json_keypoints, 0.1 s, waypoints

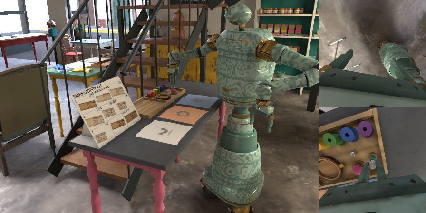R 260 -496 925, -1 -1 -100, -84 -55 1, 19. L 259 402 891, 0 0 -100, 0 -100 0, 110. Base. Camera 1385 1355 1520, -45 -83 -35, -88 48 -2
{"right": {"points": [261.1, -494.5, 1045.0, 276.6, -485.0, 924.9, 244.2, -506.1, 925.2]}, "left": {"points": [258.9, 401.6, 1010.8, 258.9, 336.6, 890.7, 258.8, 466.6, 890.8]}, "base": [0.0, 0.0, 0.000]}

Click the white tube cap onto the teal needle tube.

{"right": {"points": [259.4, -495.2, 1043.5, 273.4, -487.9, 923.5, 246.9, -505.1, 923.6]}, "left": {"points": [258.6, 401.9, 1011.3, 258.6, 336.9, 891.3, 258.6, 466.9, 891.3]}, "base": [0.2, 0.5, 0.000]}
